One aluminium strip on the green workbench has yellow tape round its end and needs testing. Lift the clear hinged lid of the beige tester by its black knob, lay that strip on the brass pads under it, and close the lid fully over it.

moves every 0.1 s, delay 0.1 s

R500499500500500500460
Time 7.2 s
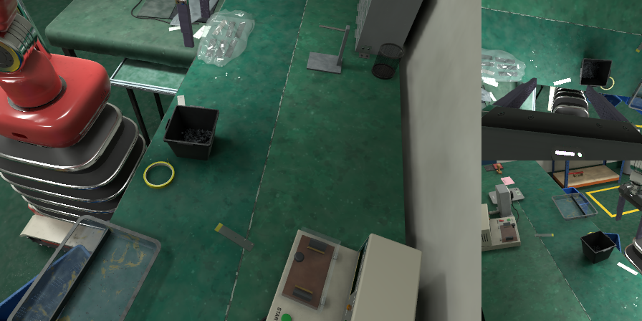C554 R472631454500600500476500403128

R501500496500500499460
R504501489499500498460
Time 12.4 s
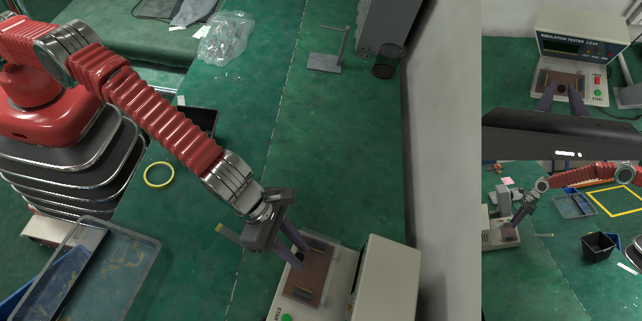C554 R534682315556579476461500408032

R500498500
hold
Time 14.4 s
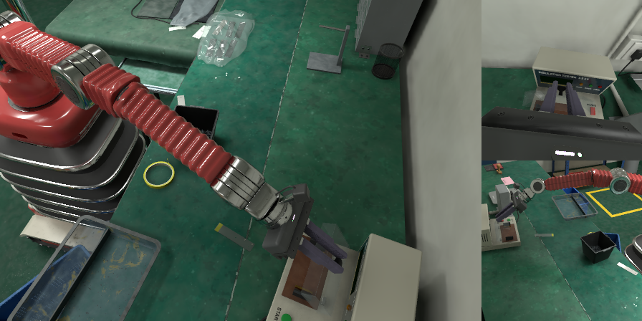C554 R551670308574560469461500408022

R502499499
hold
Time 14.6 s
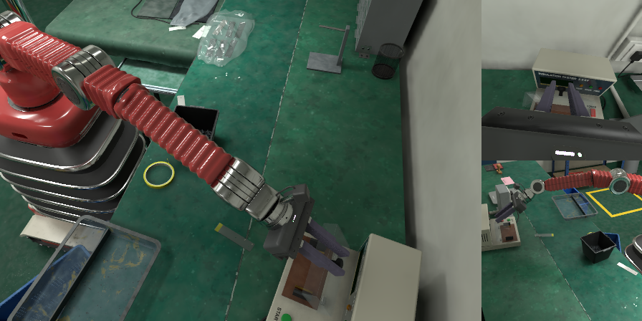C554 R552670308574559468461500408032

R499499500
hold
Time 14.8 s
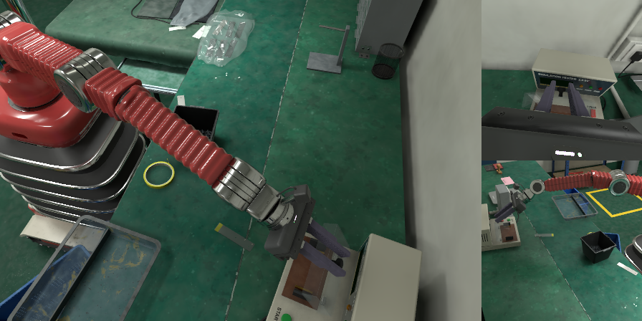C554 R552670307574559468461500408032

hold
hold
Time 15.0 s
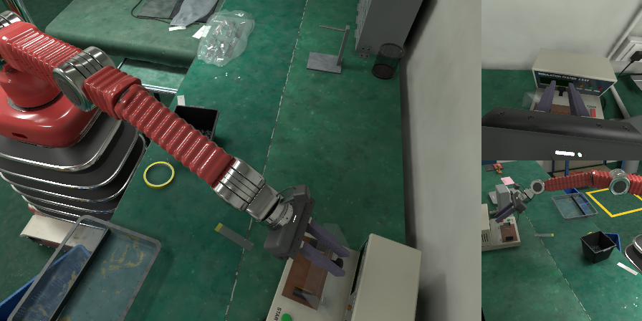C554 R552670308574559468461500408032

R497496501
R493492503
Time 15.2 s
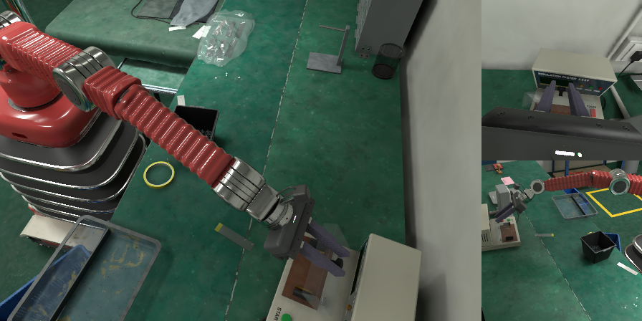C554 R552670308574559468461500408032

R486486506
R480484510501501502512
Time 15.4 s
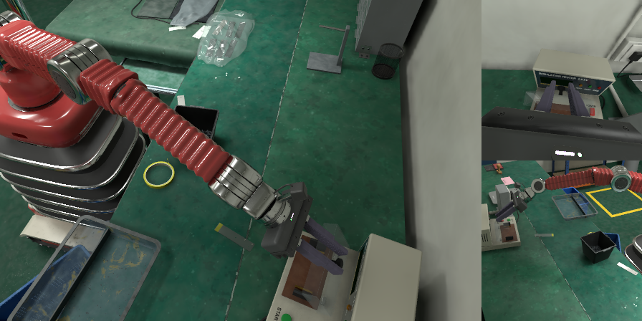C554 R550668308575559468461500408032

R472485514503501506500
R467491519506501510500
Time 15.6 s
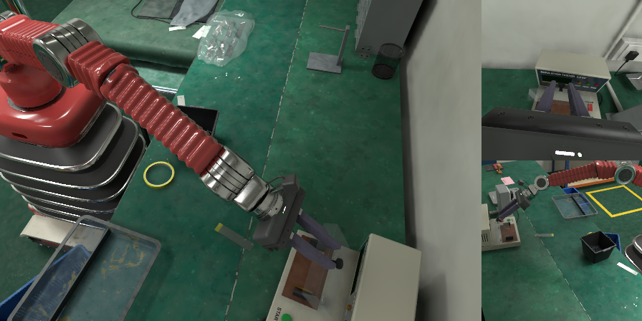C554 R545665311573560468460500408032

R461501522509502515500
R458512524511503519500
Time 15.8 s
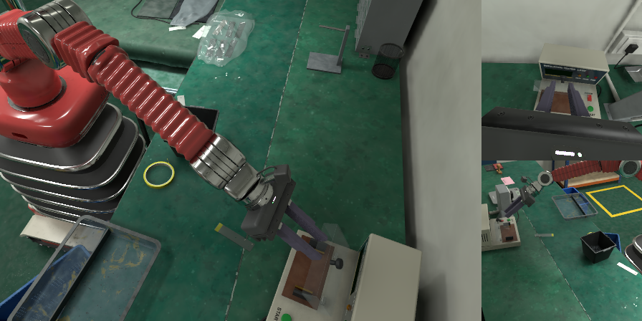C554 R538664315568567471459501409035

R455520524512503522500
R454525524513504523500
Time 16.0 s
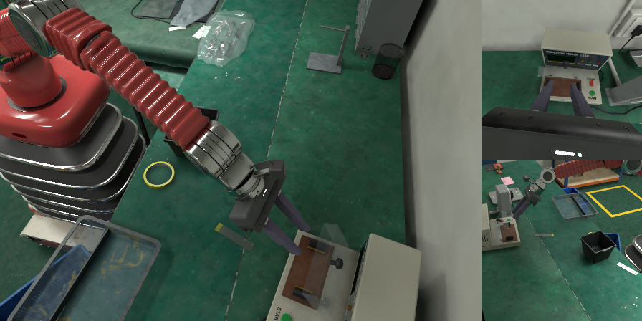C554 R529667320557578475457503410044

R453526524513504523500
R453527524512504524500
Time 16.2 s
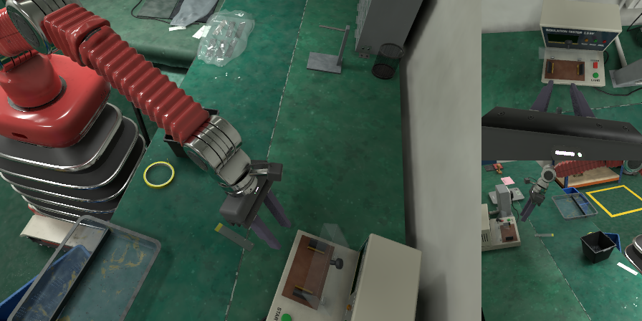C554 R519672325543588481454504411044

R454527523511504523500
R458528522511505522500
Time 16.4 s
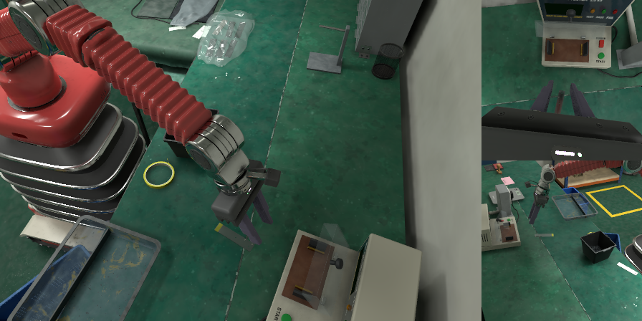C554 R509678330527595488451503413044

R465530517509504519500
R474533513506503515500
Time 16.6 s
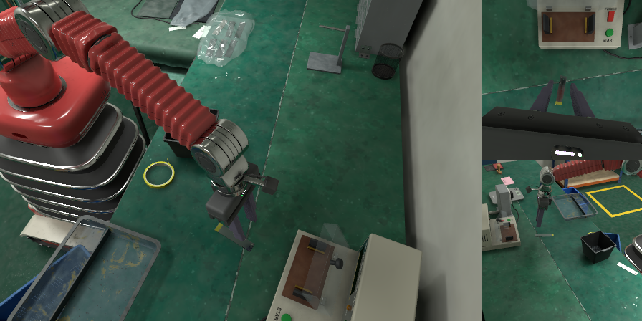C554 R501684335513599495447502415044

R485532507504502510500
R493529503
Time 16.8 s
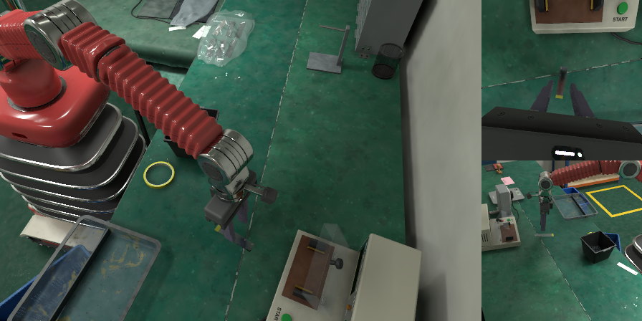C554 R496691337504600498446500416044

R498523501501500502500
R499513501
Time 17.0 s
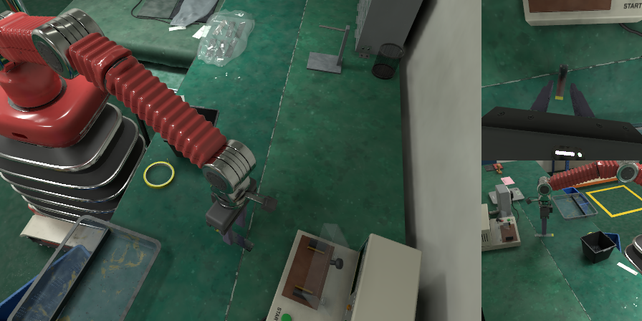C554 R495698337501600499445500416044

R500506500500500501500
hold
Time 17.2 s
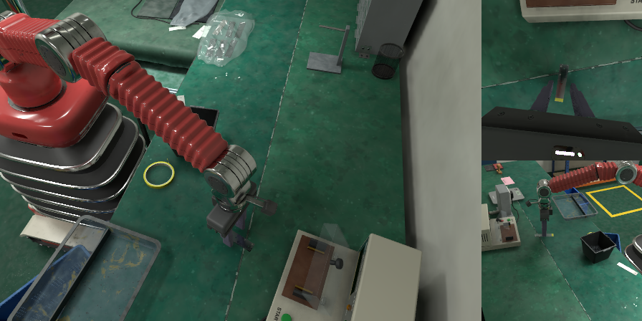C554 R495700337500600500445500416044

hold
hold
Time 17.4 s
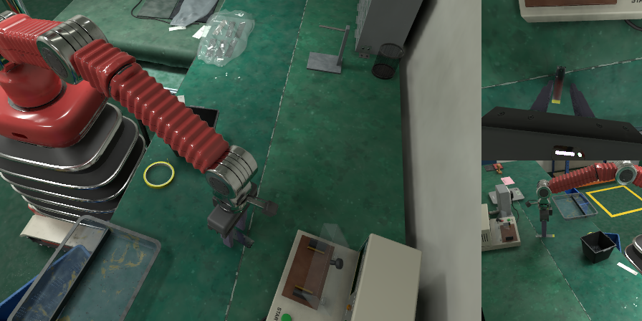C554 R495700337500600500445499416044

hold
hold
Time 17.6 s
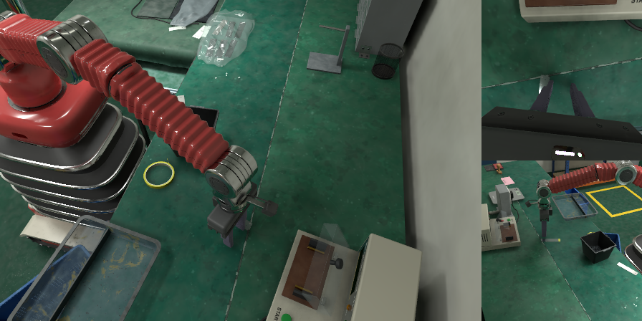C554 R495700337500600500445499416044

R499497506
R499496513
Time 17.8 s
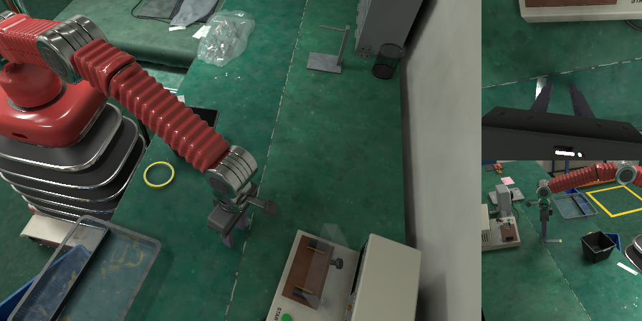C554 R495700337500600500445499416044

R499495523500501500500
R497496531501502500500
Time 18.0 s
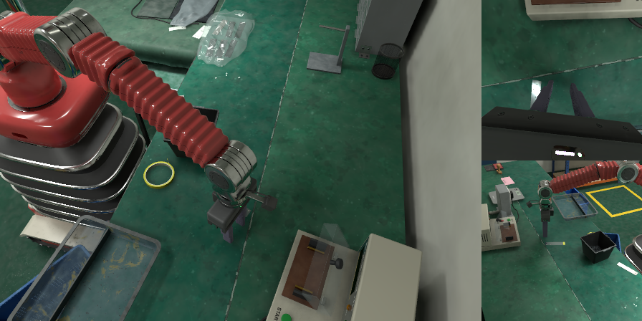C554 R495700341500600499445499416044

R497497535501502499500
R497500534500502500500
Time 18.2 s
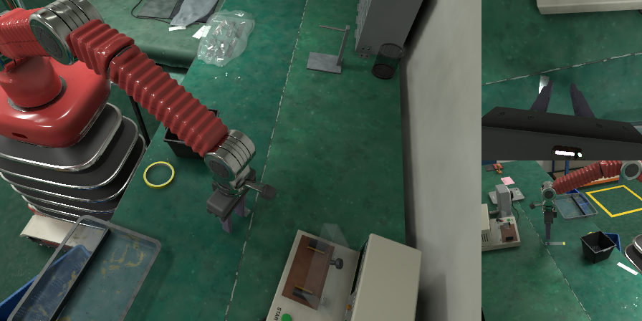C554 R495699348500600500444500417044

R497501526500502500500
R498501517
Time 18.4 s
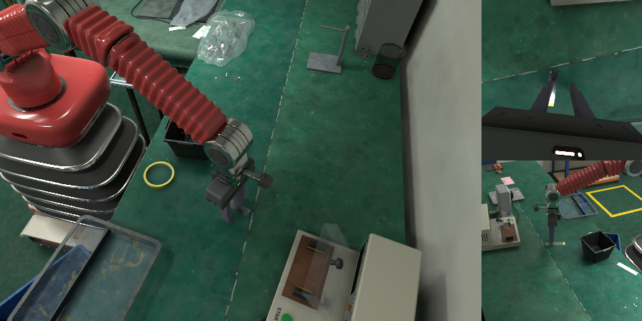C554 R494699355500600500443500418044

R499500508
hold
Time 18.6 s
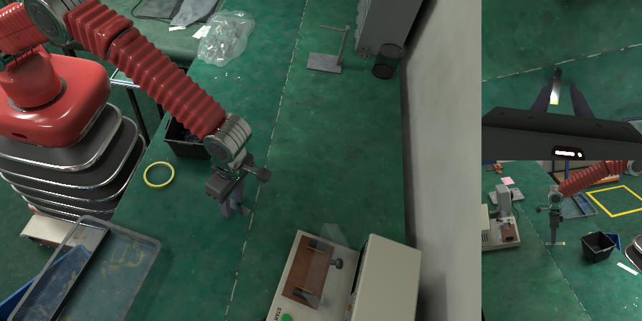C554 R494700358501600500442500419044

hold
R499499500
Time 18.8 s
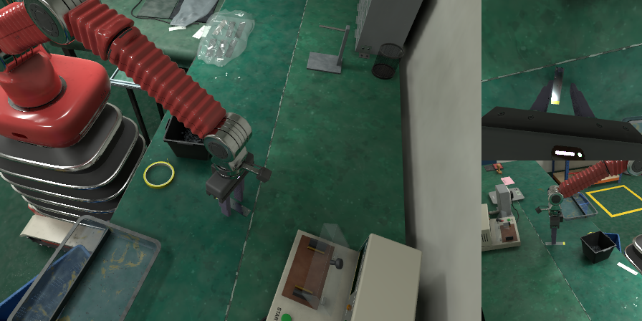C554 R494700358500600500442500418044

hold
hold
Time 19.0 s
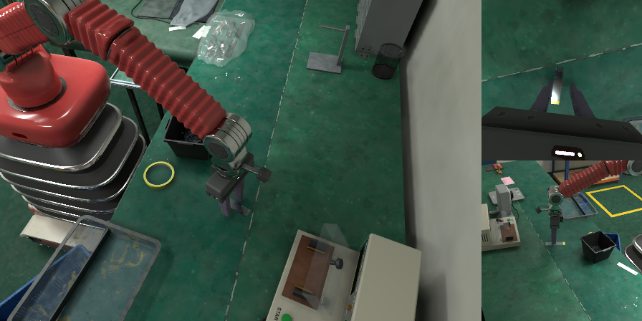C554 R494700358500600500442500418044

R500499500500500500490
R500500502
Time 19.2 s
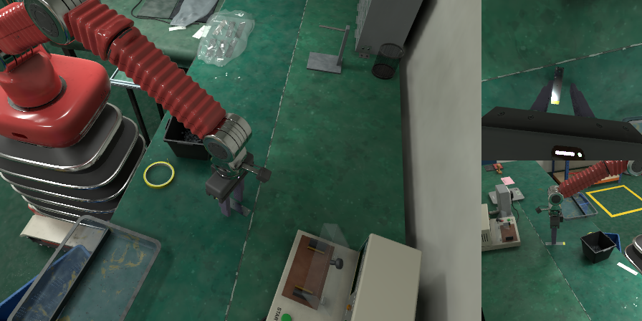C554 R494700358500600500442500418044

R499501504
R499501505
